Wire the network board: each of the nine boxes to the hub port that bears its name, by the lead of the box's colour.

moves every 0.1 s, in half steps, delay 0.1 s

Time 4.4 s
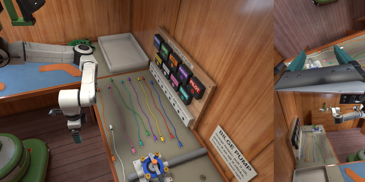C546 R444702373500600500485500599094e440651455

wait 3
R502500498498498500500
R503500496496494501500
R505502493494492501500
R507502491492490501500e492522503
R511502490492488501500e490528503
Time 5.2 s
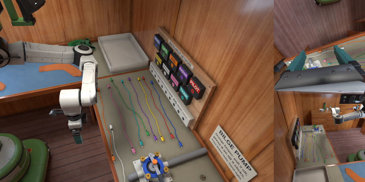C546 R445702372499600498482502598094e440652455

R511502490490486501500e488528504
R513502488488484500500e487528506
R515504488488482502500e485534506
R519504487486480502500e482540504
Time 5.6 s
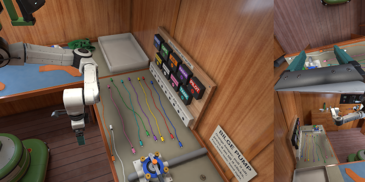C546 R447703370499600490472509596094e437658456

R521504489484478502500e481540507
R523504489484476504500e478542505
R525504489482474504500e476544503
R524502487480472505500e472548504
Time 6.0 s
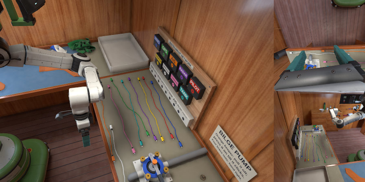C546 R452704367499598480457518589094e433666457

R524498485476472505500e468552502
R526494480473474506500e466554499
R523486475467478506500e463556497
R522470465460482503500e461556493
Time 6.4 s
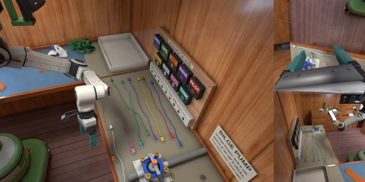C546 R457704364501593464440530574094e427677457

R516444450447490499500e460556487
R507406434432502491500
R497364432423512482500
R488330441417516471500e467544476
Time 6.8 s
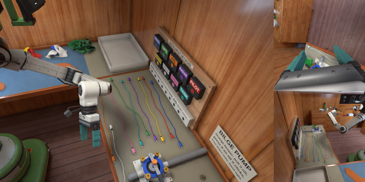C546 R461692354504573432435554554094e419688455

R480310458414516463500e471536476
R475296481414512457500e473532475
R471288510415506453500e476530473
R471288540415498453500e478528473
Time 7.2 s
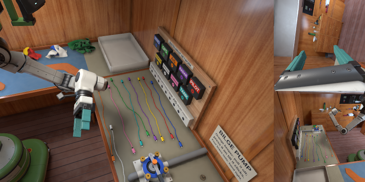C546 R458654345507521402458589516094e413696450

R477294568415490455500e478526473
R482306593418482458500e480524468
R489324614421472464500e481522466
R497346628425462470500e485520464
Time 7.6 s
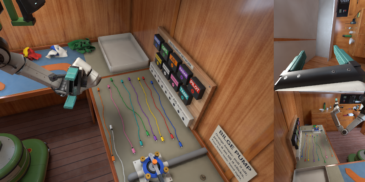C546 R453612358510461409489591460094e409701445

R505368632430454477500e491516459
R511390630437448482500e496512454
R518410621446444489500e505506447
R522428608453440496500e510502440
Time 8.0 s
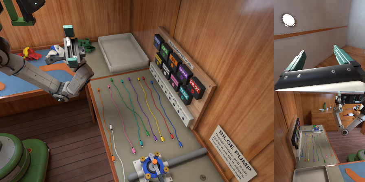C546 R454584385523421444523561424094e408704438

R520444592460438501500e515496433
R521460580467438508500e515494429
R522476574470442514500e515492427
R524492572473446522500e510490426
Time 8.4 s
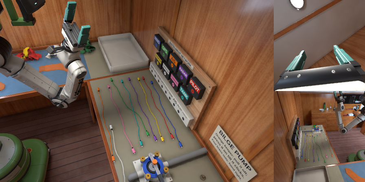C546 R459572406540410482556539427094e410703426

R523506568475452527500e508490424
R525518563478458533500e504488425
R526532557479462537500e500486425
R523542549481468541500e498484424
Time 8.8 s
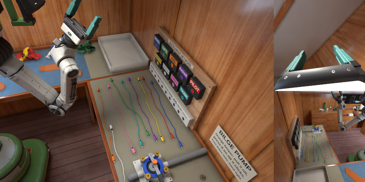C546 R465573420557419514572540443094e412701412

R520546544481474541500e500480421
R514544545481478541500e503470417
R505540550479478539500e506458410
R494538559475476540500e511442402
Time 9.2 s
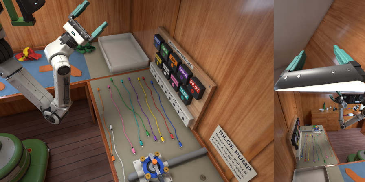C546 R469583431572441536569554452094e411698397

R486538564471474538500e515426397
R482540565470476536500e515416399
R481546557470480534500e510412406
R480554547468484534500e503410413
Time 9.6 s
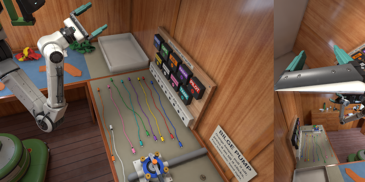C546 R467591444576470558561563452094e413685377

R480562535469488536500e495410420
R483572524469492538500e490410427
R485580510469496540500e483412432
R487582496469500540500e477412436
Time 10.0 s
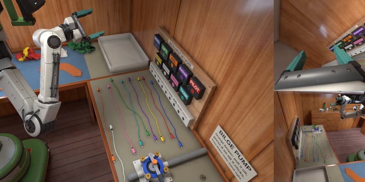C546 R464605452574504567549566443094e413667361

R487580481469506536500e472412441
R488576471470510534500e469414448
R491570461470510530500e463416452
R494560454471510526500e462420461
